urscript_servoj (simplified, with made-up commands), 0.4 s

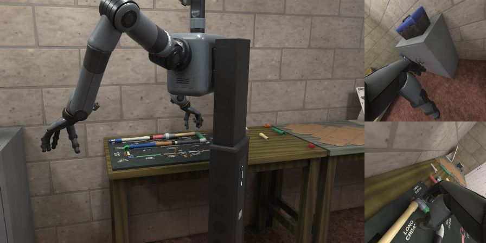R joints 47 90 -93 113 -116 81 -10, 268 -426 87, -1 -1 -100, -57 -82 1, 55, tips 17 11 123, 27 82 124, 6 83 125, -13 40 66. L joints 21 120 -79 121 -31 -12 138, 386 452 181, 0 1 -100, -99 -13 0, 96, tips 17 13 122, 29 -106 123, 6 -107 125, -18 -107 121. Torso joints 784. Base. Camera -510 1228 543, 45 -87 -23, -89 -46 0
right: servoj([0.8230, 1.5728, -1.6239, 1.9750, -2.0265, 1.4097, -0.1775])
right: rq_move(108)
right: set_thumb([0.017, 0.011, 0.123])
right: set_index([0.027, 0.082, 0.124])
right: set_middle([0.006, 0.083, 0.125])
right: set_ring([-0.013, 0.040, 0.066])
left: servoj([0.3626, 2.0921, -1.3787, 2.1149, -0.5413, -0.2038, 2.4139])
left: rq_move(0)
left: set_thumb([0.017, 0.013, 0.122])
left: set_index([0.029, -0.106, 0.123])
left: set_middle([0.006, -0.107, 0.125])
left: set_ring([-0.018, -0.107, 0.121])
set_torso([0.784])
set_base([0.000, 0.000, 0.0000])

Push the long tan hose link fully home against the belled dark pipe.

right: servoj([0.7715, 1.6369, -1.6232, 1.9339, -1.9187, 1.3502, -0.1176])
right: rq_move(107)
right: set_thumb([0.017, 0.010, 0.123])
right: set_index([0.027, 0.083, 0.124])
set_base([0.000, 0.000, -0.0001])
